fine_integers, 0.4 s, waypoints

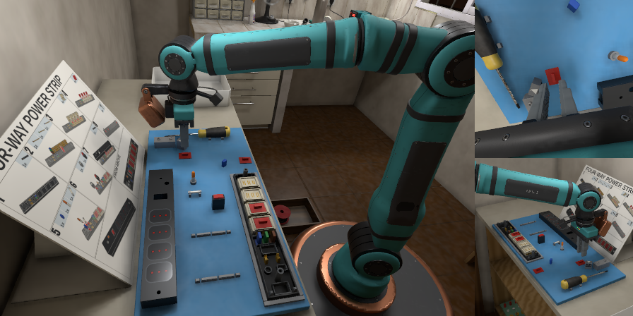R 653 -160 70, 0 0 -100, -10 100 0, 18. Camera 601 490 514, -12 -78 -61, -99 9 9
65297,-16022,6985,1562,-31374,-26,1768

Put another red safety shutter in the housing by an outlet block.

65252,-16007,3071,1699,-31356,-36,1768
